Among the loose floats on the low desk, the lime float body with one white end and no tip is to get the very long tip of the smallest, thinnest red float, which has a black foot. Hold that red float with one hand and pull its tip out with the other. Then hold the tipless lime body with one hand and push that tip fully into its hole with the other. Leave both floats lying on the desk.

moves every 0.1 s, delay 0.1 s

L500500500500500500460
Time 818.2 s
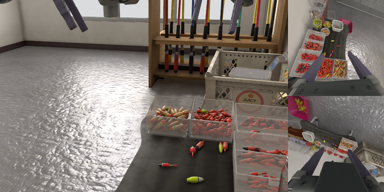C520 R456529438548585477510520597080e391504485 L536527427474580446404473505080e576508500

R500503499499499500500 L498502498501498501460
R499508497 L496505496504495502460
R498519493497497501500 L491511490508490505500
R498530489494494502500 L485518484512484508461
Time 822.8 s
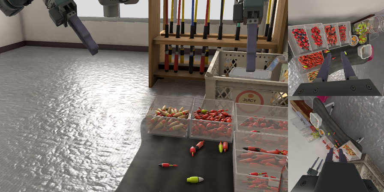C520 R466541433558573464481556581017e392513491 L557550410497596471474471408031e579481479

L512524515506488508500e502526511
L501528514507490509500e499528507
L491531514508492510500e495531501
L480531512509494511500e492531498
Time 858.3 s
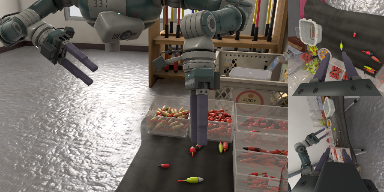C520 R464557430576552461464584541040e385539496 L523579383499592462491538592040e555521452

hold
hold
hold
hold
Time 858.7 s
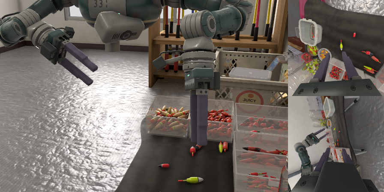C520 R464557430576552461464584541040e385539496 L523579383499592462491538592040e555521452

hold
hold
hold
hold
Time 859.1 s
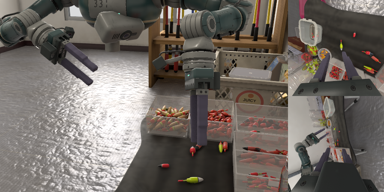C520 R464557430576552461464584541040e385539496 L523579383499592462491538592040e555521452

done
